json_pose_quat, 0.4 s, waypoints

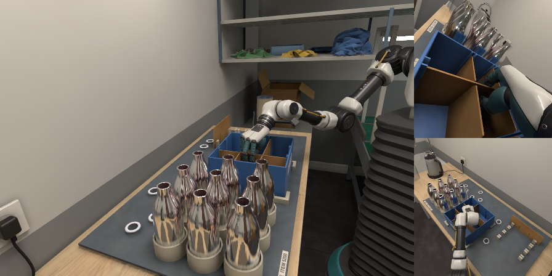R 709 -241 998, 31 5 -95, 91 28 31, 1, tips 9 41 122, 25 53 125, 7 60 125, -10 43 56, -22 42 50. Base. Camera 1222 406 1409, -43 -83 -36, -88 48 -5
{"arm": {"position": [0.709, -0.241, 0.998], "rotation": [0.109, 0.591, 0.791, 0.114], "gripper": 0.001, "thumb": [0.009, 0.041, 0.122], "index": [0.025, 0.053, 0.125], "middle": [0.007, 0.060, 0.125], "ring": [-0.010, 0.043, 0.056], "little": [-0.022, 0.042, 0.050]}, "base": [0.000, 0.000, 0.000]}

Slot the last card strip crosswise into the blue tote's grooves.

{"arm": {"position": [0.707, -0.249, 1.064], "rotation": [0.113, 0.601, 0.784, 0.108], "gripper": 0.022, "thumb": [0.015, 0.028, 0.124], "index": [0.024, 0.066, 0.125], "middle": [0.007, 0.065, 0.126], "ring": [-0.010, 0.042, 0.063], "little": [-0.022, 0.039, 0.059]}}
